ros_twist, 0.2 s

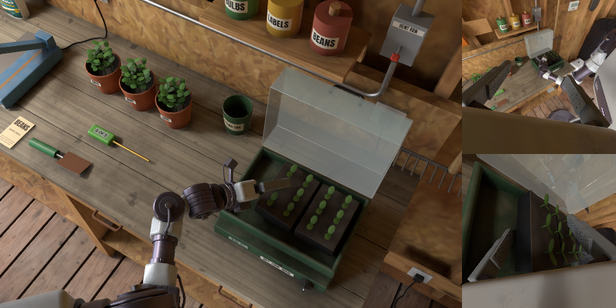R 452 -536 129, 18 -89 -42, -35 -46 82, 104. L 353 80 628, 20 -90 -38, -96 -11 -25, 104. Camera -82 -305 1237, 51 -11 -85, -24 -97 -1

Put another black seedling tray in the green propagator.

right_twist: {linear: {x: 0.011, y: 0.002, z: -0.003}, angular: {x: 0.29, y: -0.07, z: -0.04}}
right_gripper: {position: 0.104}
left_twist: {linear: {x: 0.000, y: 0.000, z: 0.000}, angular: {x: 0.00, y: 0.00, z: 0.00}}
left_gripper: {position: 0.104}
